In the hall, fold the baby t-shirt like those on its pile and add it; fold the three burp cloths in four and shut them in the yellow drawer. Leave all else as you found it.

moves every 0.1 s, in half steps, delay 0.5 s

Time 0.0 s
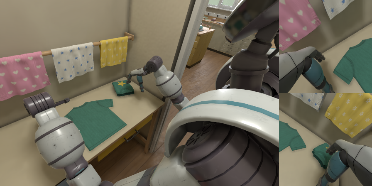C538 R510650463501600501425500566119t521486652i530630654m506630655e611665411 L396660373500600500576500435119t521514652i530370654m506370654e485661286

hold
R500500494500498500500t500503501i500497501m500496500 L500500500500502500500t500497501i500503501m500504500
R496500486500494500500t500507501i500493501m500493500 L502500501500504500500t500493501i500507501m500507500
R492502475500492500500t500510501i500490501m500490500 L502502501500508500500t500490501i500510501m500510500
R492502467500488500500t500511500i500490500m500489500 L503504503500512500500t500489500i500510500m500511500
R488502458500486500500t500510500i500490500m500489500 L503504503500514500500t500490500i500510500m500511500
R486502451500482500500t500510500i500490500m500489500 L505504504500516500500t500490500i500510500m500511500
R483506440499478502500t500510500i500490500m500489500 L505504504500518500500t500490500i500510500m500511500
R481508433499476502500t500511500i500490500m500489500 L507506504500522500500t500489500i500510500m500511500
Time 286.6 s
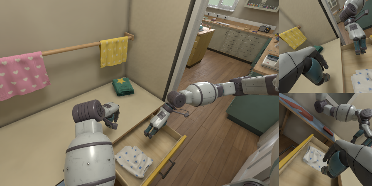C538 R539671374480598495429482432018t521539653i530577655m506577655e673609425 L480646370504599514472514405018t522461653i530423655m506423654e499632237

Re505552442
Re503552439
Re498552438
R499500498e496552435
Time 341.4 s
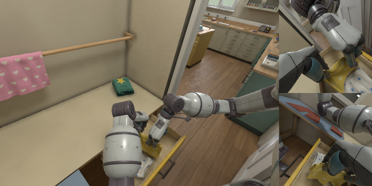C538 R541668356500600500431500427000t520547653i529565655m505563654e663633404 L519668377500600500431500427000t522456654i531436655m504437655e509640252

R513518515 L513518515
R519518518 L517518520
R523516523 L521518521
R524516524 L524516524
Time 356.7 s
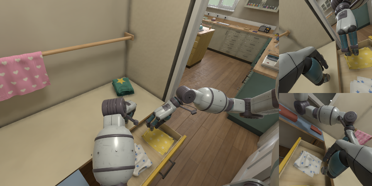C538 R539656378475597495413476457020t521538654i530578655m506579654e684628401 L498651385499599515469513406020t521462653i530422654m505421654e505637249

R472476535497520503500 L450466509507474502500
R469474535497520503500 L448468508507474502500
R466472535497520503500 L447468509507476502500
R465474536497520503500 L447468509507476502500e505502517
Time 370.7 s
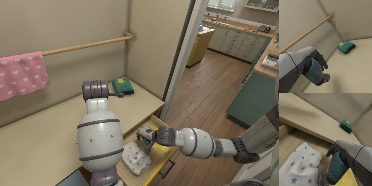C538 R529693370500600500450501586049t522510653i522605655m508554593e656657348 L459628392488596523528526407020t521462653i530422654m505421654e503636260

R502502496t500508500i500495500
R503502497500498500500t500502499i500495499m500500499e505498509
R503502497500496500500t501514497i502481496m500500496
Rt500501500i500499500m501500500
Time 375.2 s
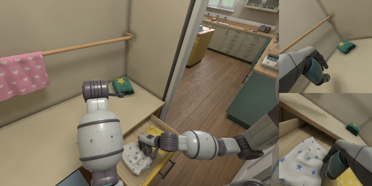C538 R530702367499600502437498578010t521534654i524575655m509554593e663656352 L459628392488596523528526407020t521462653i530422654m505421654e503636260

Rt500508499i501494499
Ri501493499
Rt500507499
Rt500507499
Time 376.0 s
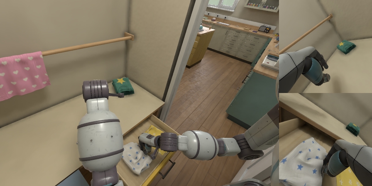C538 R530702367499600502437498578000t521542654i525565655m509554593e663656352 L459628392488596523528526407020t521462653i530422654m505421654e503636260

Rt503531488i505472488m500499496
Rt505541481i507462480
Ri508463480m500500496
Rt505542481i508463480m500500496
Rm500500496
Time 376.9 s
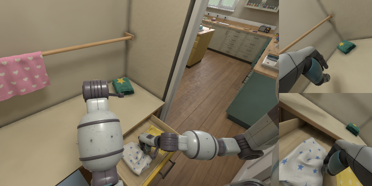C538 R530702367498600502437497578000t522544654i525563655m509554588e663656353 L459628392488596523528526407020t521462653i530422654m505421654e503636260

Rm500501498
Rm500501498
Rm500502498
hold
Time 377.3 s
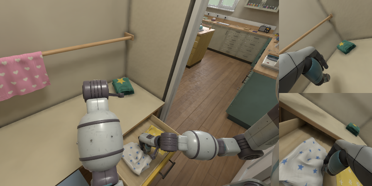C538 R530702367498600502437497578000t522544654i525563655m509554582e663656352 L459628392488596523528526407020t521462653i530422654m505421654e503636260

hold
R500502503
R500498503
R497488503
R497480503e497498508
R498476501e495498510
R498476501
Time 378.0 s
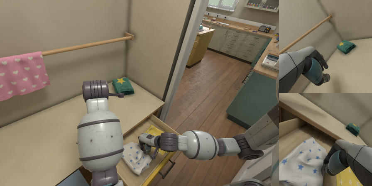C538 R530702367498600502437497578000t522544654i525563655m509556578e663656353 L459628392488596523528526407020t521462653i530422654m505421654e503636260

R498476501
R497476503
R497480503
R498488501
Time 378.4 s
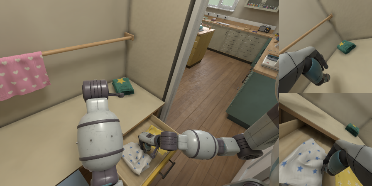C538 R530699368498600503437497578000t522544654i525563655m509556578e662655354 L459628392488596523528526408020t521462653i530422654m505421654e503635260

R498494501
hold
hold
hold
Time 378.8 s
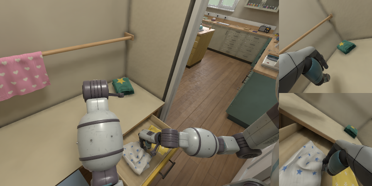C538 R529694368498600503437497578000t522544654i525563655m509556578e661656354 L459628392488596523528526407020t521462653i530422654m505421654e503636260

R500496497 L499500498
R497488497 L496500498500498500500
R497480497501500502500 L493498498
R495476497 L490498498502498499500
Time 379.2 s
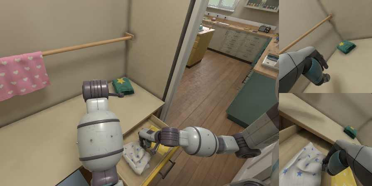C538 R529693368498600503437497578000t522544654i525563655m509556578e661656354 L459628392488596523528526407020t521462653i530422654m505421654e503636260

R495470497501498502500 L488496495
R493466495503498503500e491500508 L485496495
R493460495503498503500e489500509 L483496496500498500500
R490456495504498502500e484500506 L482498495502496499500
R489448496504498502500e480500504 L482494495
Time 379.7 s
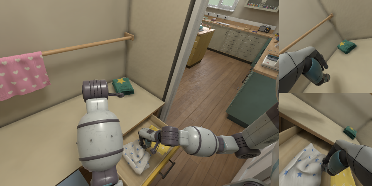C538 R529690368498600503437496578000t522544654i525563655m509556578e660656354 L458627392488596523529526408020t521462653i530422654m505421654e502635260

R490444498503498503500e478502506 L481494493503498500500
R492444499503498503500e480502507 L481498493503498500500
R491442502504498502500e478502508 L481498493502496499500
R490436506507498505500e478498511 L479488494
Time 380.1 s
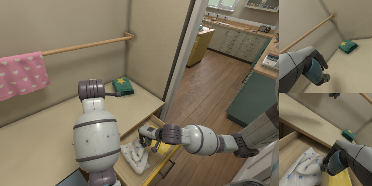C538 R527682367496600505436494577000t522544654i525563655m509556578e658656355 L455627391488596524530526408020t521462653i530422654m505421654e502635259

R492442507507496505500e483498514 L481494493502498499500
R492444507508496506500e488498516 L482498495503498500500
R491442508507496508500e483498517 L482496495503496500500
R488440508508496509500 L479494494
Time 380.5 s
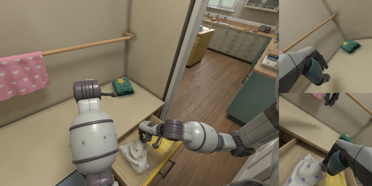C538 R525670367494600507435490576000t522544654i525563655m509556578e653656357 L451626389488596525532528409020t521462653i530422654m505421654e501634258

R489444509508494506500 L479496494
R486440512508494506500 L479492494502498499500
R486442512507496508500 L481494493502496499500
R488444511508496509500e477494523 L483498493
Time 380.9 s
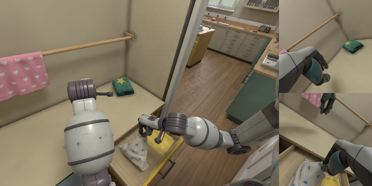C538 R523657368489599513434483573000t521544654i525563655m509556578e650655360 L447624388488596527534529410020t521462653i530422654m505421654e500633258

R488442511509496508500e476492527 L483496493503498500500
R486442512508496506500 L483494496503498500500
R485442513507496508500 L485496495
R488444513505496506500 L488498495500498500500
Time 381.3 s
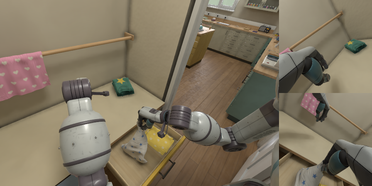C538 R520645371483597517432476569000t521544654i525563655m509556578e645655363 L442623387488596527536530411020t521462653i530422654m505421654e498632257

R490442516505498506500 L489498496
R490442519507498508500e470490526 L492496499500498500500
R489444521507498508500e473488529 L494500500
R490444522505498506500e471488528 L497500500
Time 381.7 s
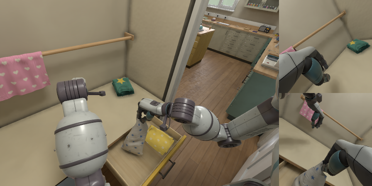C538 R517632373478595522432468566000t521544654i525563655m509556578e639653368 L439622386488595528537531412020t521462653i530422654m505421654e497632257

R490442522505498506500
R490446522507498508500
R490448525507498508500
R488448526505496506500
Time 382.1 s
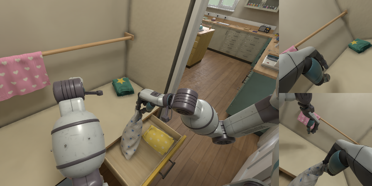C538 R515620377473593526432462563000t521544654i525563655m509556578e633651373 L437622385488595528538530413020t521462653i530422654m505421654e497631257

R487448527504496505500
R485448529503498503500e465480533 L500500500
R485450532501498502500
R485450534
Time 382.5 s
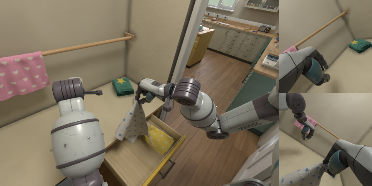C538 R512609382468590529433456560000t521544654i525563655m509556578e627649378 L437622385488595528538530413020t521462653i530422654m505421654e497631257

R483452536500498500500
R482452537500498500500
R480452538501496502500
R479454540
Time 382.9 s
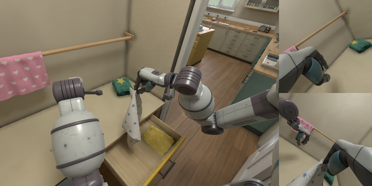C538 R509598388465588531433453558000t521544654i525563655m509556578e619644384 L437622385487595528538531413020t521462653i530422654m505421654e497631257

R479458543500498500500
R477462541500498500500
R477464541e475470532
R476468542499498498500
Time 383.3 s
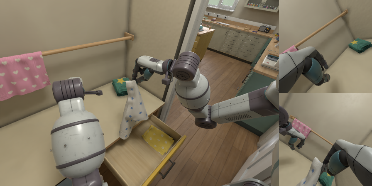C538 R506587395464588530432453556000t521544654i525563655m509556578e611639390 L437622385487595528538531413020t521462653i530422654m505421654e497631257

R472470543497498497500
R470472542496500495500
R470474542496500495500
R470478539496500495500
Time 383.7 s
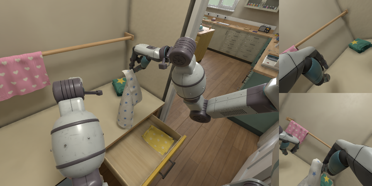C538 R501579404464588530431453555000t521544654i525563655m509556578e604633396 L437622385487595528538531413020t521462653i530422654m505421654e497631257

R472482538497500497500
R474486534497500497500
R478488530497500497500e494468529
R481490524e503466540
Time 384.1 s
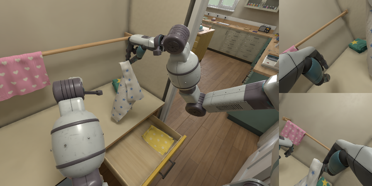C538 R495573413466590527429457556000t521544654i525563655m509556578e597626401 L437622385487595528538531413020t521462653i530422654m505421654e497631257

R486492523499500498500e506470534
R487498519e500482518
R491492514e497488508
R494498505e497496503
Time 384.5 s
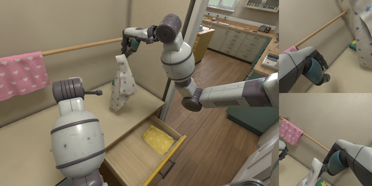C538 R489569421469592525428460557000t521544654i525563655m509556578e593620405 L437622385488595528538531413020t521462653i530422654m505421654e497631257

Re498498501
R500500500500500500500
hold
hold
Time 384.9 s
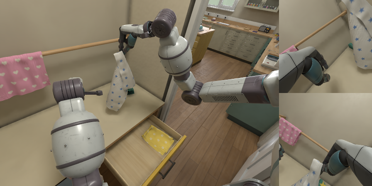C538 R486568425470592524427462557000t521544654i525563655m509556578e593615410 L437621385487595528538531413020t521462653i530422654m505421654e497631257

hold
hold
hold
hold
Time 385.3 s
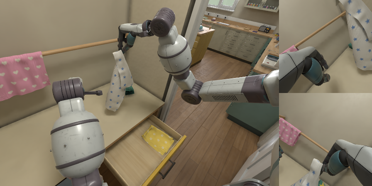C538 R486568426470592524427462557000t521544654i525563655m509556578e593615411 L437621385487595528538531413020t521462653i530422654m505421654e497631257

hold
hold
hold
hold
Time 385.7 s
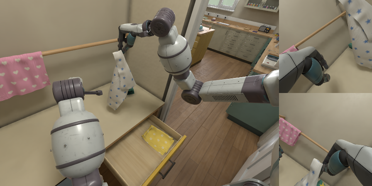C538 R486568426470592524427462557000t521544654i525563655m509556578e593615411 L437622385488595528538531413020t521462653i530422654m505421654e497631257

hold
hold
hold
hold
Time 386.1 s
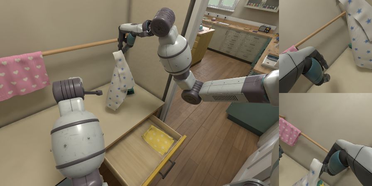C538 R486568426470592524427462557000t521544654i525563655m509556578e593615411 L437622385488595528538531413020t521462653i530422654m505421654e497631257

hold
hold
hold
hold
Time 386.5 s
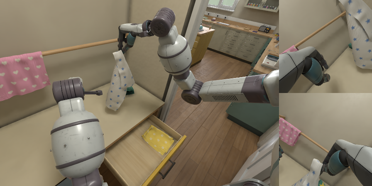C538 R486568426470592524427462557000t521544654i525563655m509556578e593615411 L437622385488595528538531413020t521462653i530422654m505421654e497631257

hold
hold
hold
hold
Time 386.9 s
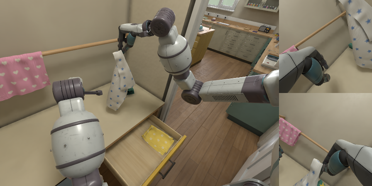C538 R486568426470592524427462557000t521544654i525563655m509556578e593615411 L437622385488595528538531413020t521462653i530422654m505421654e497631257

hold
hold
hold
hold
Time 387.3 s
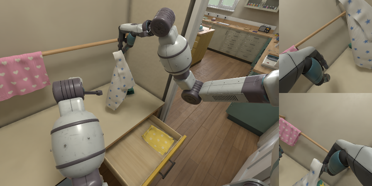C538 R486568426470592524427462557000t521544654i525563655m509556578e593615411 L437622385488595528538531413020t521462653i530422654m505421654e497631257

hold
hold
hold
hold
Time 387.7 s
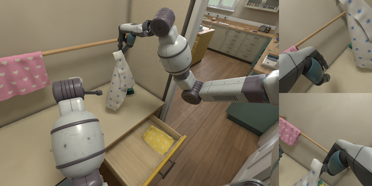C538 R486568426470592524427462557000t521544654i525563655m509556578e593615411 L437622385488595528538531413020t521462653i530422654m505421654e497631257

hold
hold
hold
hold
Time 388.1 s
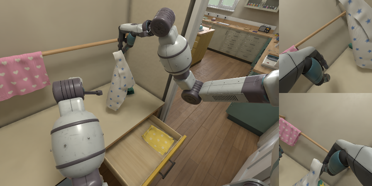C538 R486568426470592524427462557000t521544654i525563655m509556578e593615411 L437622385488595528538531413020t521462653i530422654m505421654e497631257

hold
hold
hold
hold
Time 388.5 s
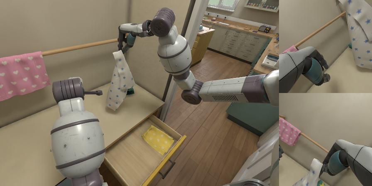C538 R486568426470592524427462557000t521544654i525563655m509556578e593615411 L437622385488595528538531413020t521462653i530422654m505421654e497631257

hold
hold
hold
hold
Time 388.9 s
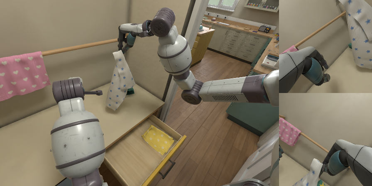C538 R486568426470592524427462557000t521544654i525563655m509556578e593615411 L437622385488595528538531413020t521462653i530422654m505421654e497631257

L504500499502500496500t500502500i500497500m500498500
L509502498503502492500t500506500i500494500m500495500
L514502498502502487500t500509500i500491500m500492500
L519502497502504485500t500511500i500490500m500490500
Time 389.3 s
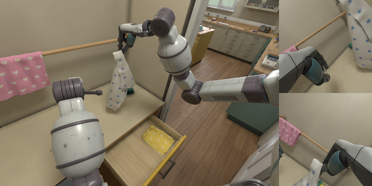C538 R486568426470592524427462557000t521544654i525563655m509556578e593615411 L437622385488595528538531413020t521462653i530422654m505421654e497631257

L523504496504504480500t500511500i500489500m500489500
L527506495504504478500t500511500i500489500m500489500
L531506496505506472500
L536506498506508471500
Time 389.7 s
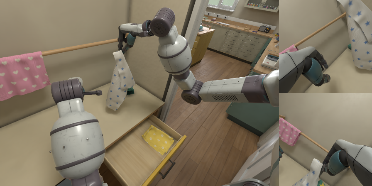C538 R486568426470592524427462557000t521544654i525563655m509556578e593615411 L439622385493595529539530413031t521468653i530416654m505416654e497632257

L536508498505508469500
R500500500 L535510501505506469500
L535510501505506469500
L537510502506506471500
